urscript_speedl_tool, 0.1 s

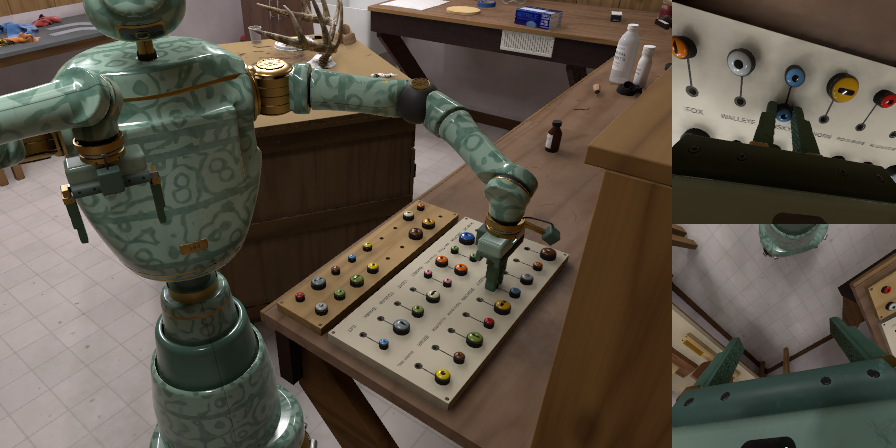R -355 462 733, 0 100 0, 89 0 45, 110. L 296 685 843, -1 100 0, -63 -1 -77, 19. Base. Camera 699, -1 54 84, 100 3 0

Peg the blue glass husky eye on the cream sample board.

speedl(in_tool([0.000, 0.000, 0.000, 0.00, 0.00, 0.00]), a=5) # right
rq_move(0) # right
speedl(in_tool([0.000, 0.000, 0.000, 0.00, 0.00, 0.00]), a=5) # left
rq_move(182) # left
set_base([0.000, 0.000, 0.00])
